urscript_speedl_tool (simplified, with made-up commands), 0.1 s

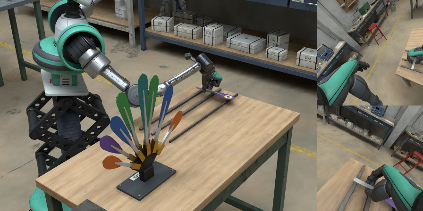R 186 977 1945, -18 97 15, 65 1 76, 7, tips 15 34 124, 23 56 125, 7 56 125, -9 41 58, -21 38 54. L 38 664 2137, 0 100 0, -96 0 -29, 96, tips 15 12 123, 21 -106 124, 4 -106 125, -13 -107 122, -28 -104 102. Base. Camera 1015, -2 48 88, 100 4 0

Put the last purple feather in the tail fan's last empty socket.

right: speedl(in_tool([-0.018, -0.124, -0.122, 0.08, -0.71, -0.06]), a=5)
right: rq_move(255)
right: set_thumb([0.000, 0.000, 0.000])
right: set_index([0.000, 0.000, 0.000])
right: set_middle([0.000, 0.000, 0.000])
right: set_ring([0.000, 0.000, 0.000])
right: set_little([0.000, 0.000, 0.000])
left: speedl(in_tool([0.000, 0.000, 0.000, 0.00, 0.00, 0.00]), a=5)
left: rq_move(0)
left: set_thumb([0.000, 0.000, 0.000])
left: set_index([0.000, 0.000, 0.000])
left: set_middle([0.000, 0.000, 0.000])
left: set_ring([0.000, 0.000, 0.000])
left: set_little([0.000, 0.000, 0.000])
set_base([0.000, 0.000, 0.00])
